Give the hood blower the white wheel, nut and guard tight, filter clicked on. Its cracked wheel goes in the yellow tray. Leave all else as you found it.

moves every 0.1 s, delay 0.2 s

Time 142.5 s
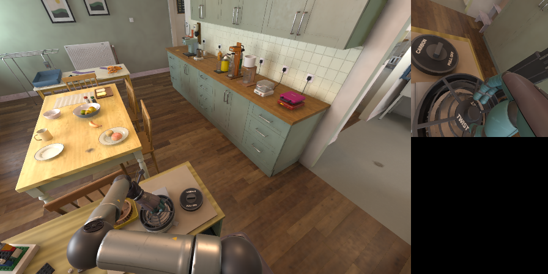C541 R437711350500600500598500479040t511519624i524574625m506575626r490542559l479540554e433616281

R550493530506456501500r500500502
R555498533507450500500r500500502l500500502
R557499534508449500500
R554501533509451499500r500500502l500500502e505477514
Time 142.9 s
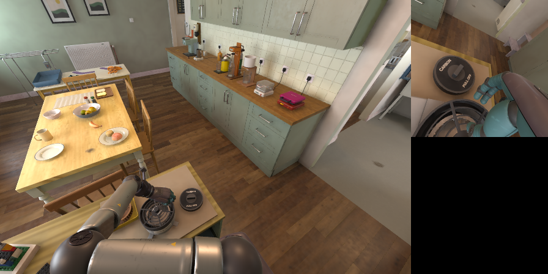C541 R450706359496600505598502522039t515520624i524574625m506574626r490541564l478540557e433609273

R551503530509455498500e510469539
R547507527510457496500r500499501l501500501
R541515523510458496500e527469585
R533523519510457496500l501499501
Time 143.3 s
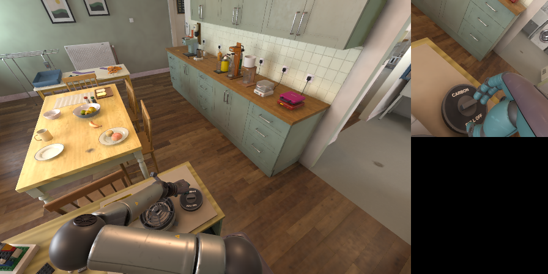C541 R468707371493599511569497573039t515520624i524574625m506574626r490541566l478540559e435600278

R521533513510455496500
R513540507510455496500
R507539501508463497500
R504533498506474499500e501551522
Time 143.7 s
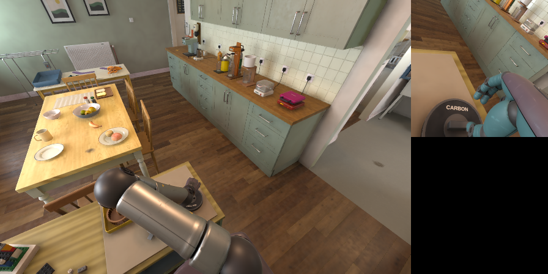C541 R479716377492598519521484596039t515520624i524574625m506574626r490540566l479539560e444595306

R502520498503486500500e499535508
R501510499e499518502
Re500505501
hold
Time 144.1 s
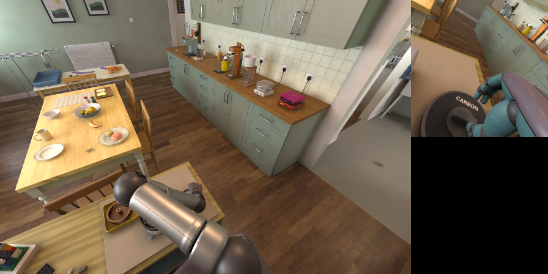C541 R480726377488597522491477597039t515520624i524574625m506574626r490540566l479539560e445613316

hold
hold
hold
R500505499t500505500i500496500m500495500
R499511498
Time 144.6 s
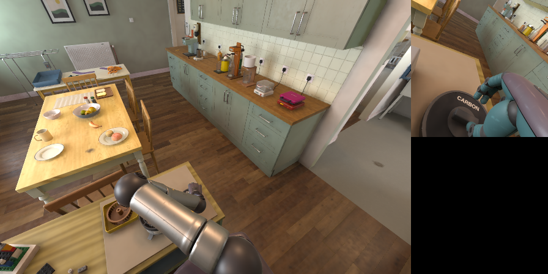C541 R480727378488597522491477597039t515520624i524574625m506574626r490540566l479539560e445614316

R499517498500501501500t500505500i500496500m500494500
R499518499t500504500i500496500m500494500
R501515500t500504500i500496500m500494500
R501512499t500504500i500496500m500494500
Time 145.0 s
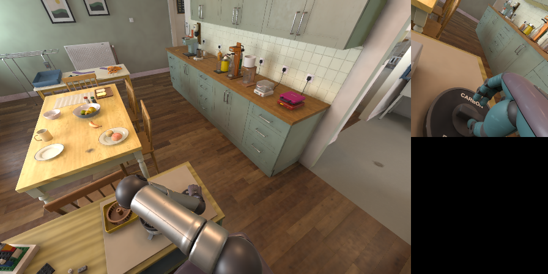C541 R479731377488597522492477597029t515525624i524569625m506568626r490540566l479539560e445617316

Rt500504500i500496500m500494500
Rt500505500i500496500m500494500
Ri500495500m500499499
Rt500505500i500495500m500501499
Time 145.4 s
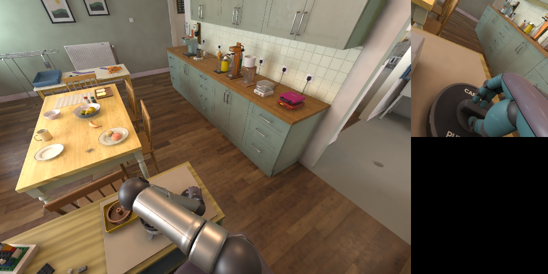C541 R479735377487597522492477597019t515529624i524564625m506561626r490540566l479539560e445621317

Rt500499500i500495500
Rt500501500i500499500m500499500
Rt501514496i499494498m500493498r500500499l500500499
Rt503529489i498488495m499487495r500500497l500500497
Rt505537482i497483492m499483491l501500497
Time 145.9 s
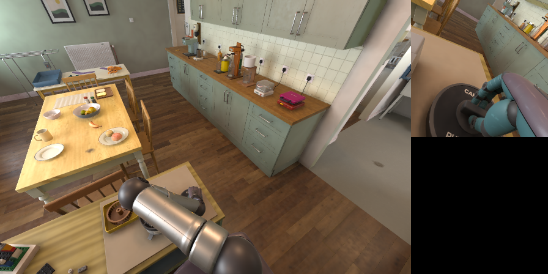C541 R479735377487597522492477597015t515531625i524560626m506561625r490540566l479539560e445621317

Rt504535483r500500497
Ri497482492m499483491r500500497l501501497
R501497500
R501486500r500500497
R501472500500499500500i496482493r500500497l500500498
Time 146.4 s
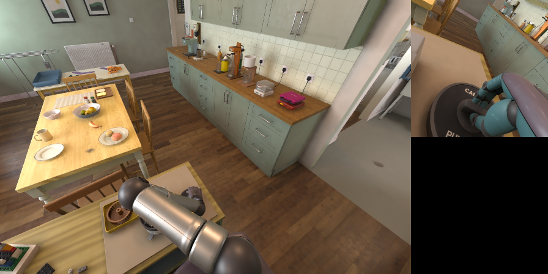C541 R479735377487597522492477597010t515535624i524560625m505560625r490540562l479539556e445621317

R501456500500498500500e500460494
R501447499500496500500t505535483r500501497l500500498e503452493
R500442499500493500500e507447493
R497442496500490500500e511445492
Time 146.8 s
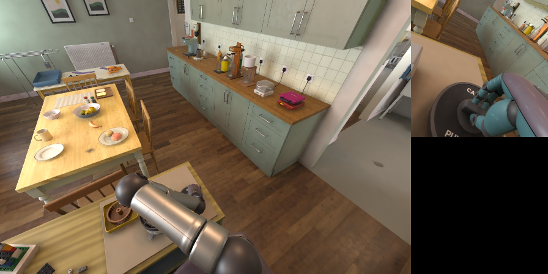C541 R479727377487597522491477597010t515534624i523559625m503558624r490540559l479540553e445613316

R487447490500488500500t504535483r499501499l500501499e509447484
R474455482500487500500e504452473
R458470472500487500500e496464462
R447484465500487500500r500502499l500501499e491476455
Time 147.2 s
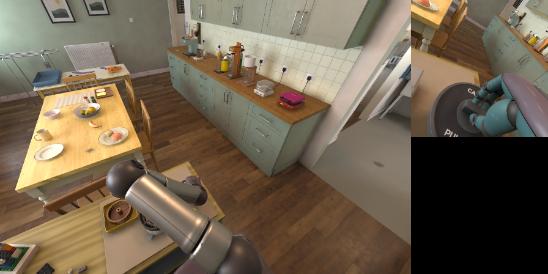C541 R477707376486597520481477595010t515534624i523559625m503558624r490541557l479540552e448594313

R441494460500488500500e488486450
R440498459500488501500e489490451
R442500460500488501500e491493455
R447501464500489501500e493496460
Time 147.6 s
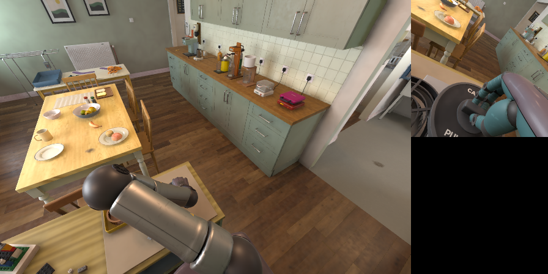C541 R460699365483597518466477591010t515534624i523559625m503558624r490543556l478541551e445584298

R458504472500491501500e494501470
R472507481500494500500
R486506490t503535483i498482492
hold
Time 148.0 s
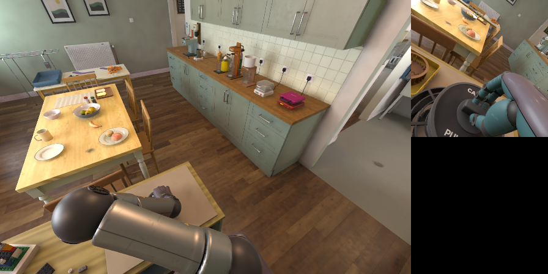C541 R440700352480597515454477586010t515534624i523559625m503558624r490543556l478542551e442582283

hold
hold
R500506501495500500500
R500514501491500500500
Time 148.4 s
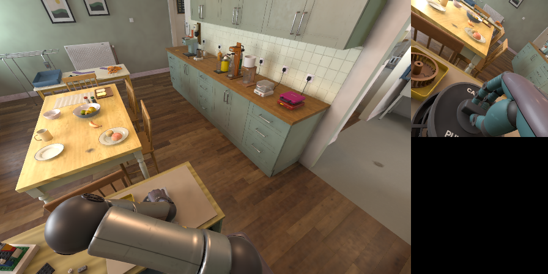C541 R436701350480597515452477584010t514534624i523559625m503558624r490543556l478542551e441583280

R500519502492500500500
R501519500
R501513499
hold
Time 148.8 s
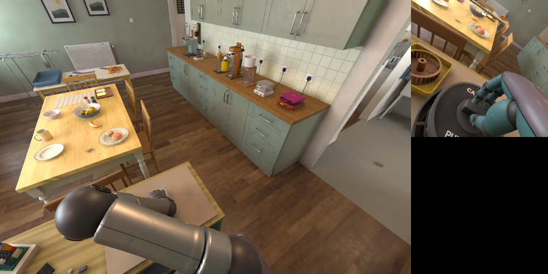C541 R436706350480598508452483586010t514534624i524559625m503558624r490543556l478542551e442584287

hold
hold
R501504500t502535482i497482492
R501509500
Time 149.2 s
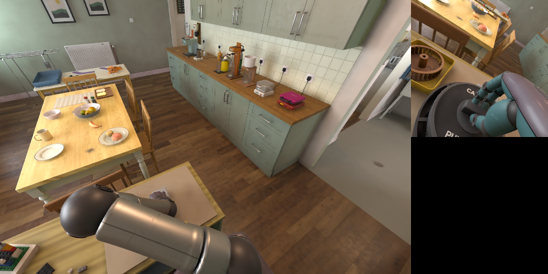C541 R435709350480598507452484586010t514534624i524559625m503558624r490543556l478542551e441587288

R502512500
R501514500
R501514500t506536483i497484493m502485493
R501513499
